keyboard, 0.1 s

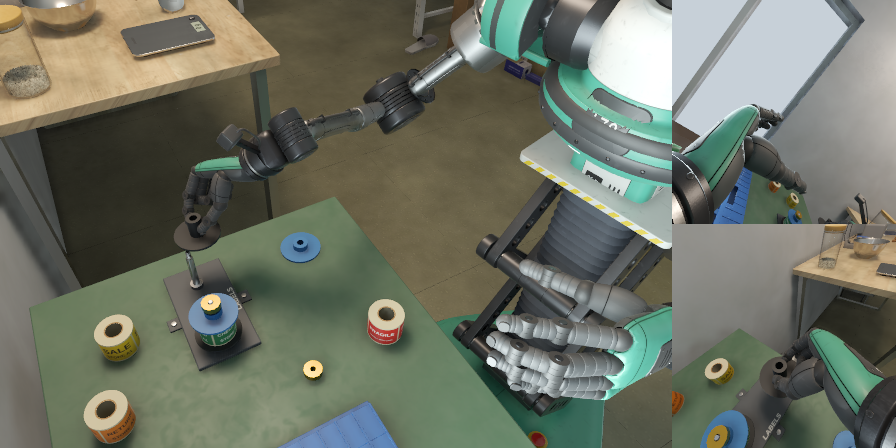R -224 605 606, -39 80 -46, -74 2 67, 8, tips 16 31 124, 16 63 125, 7 45 62, -10 43 56, -22 42 51. L 162 372 280, -88 2 47, 45 34 83, 96, tips 15 12 123, 21 -106 124, 4 -106 125, -13 -107 122, -28 -104 102. Camera 749, 0 71 70, 100 0 0

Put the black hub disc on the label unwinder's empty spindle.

R> a5 f3 s5 x8
